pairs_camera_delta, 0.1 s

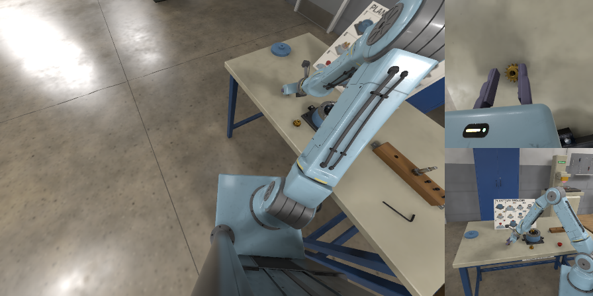R 342 -297 743, -17 -27 95, 97 -22 11, 34. Camera 1428, 0 -43 -90

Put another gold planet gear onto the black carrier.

position x=+0 y=+0 z=+0 rotation rx=+0.0 ry=-0.2 rz=-0.5 grip=-34
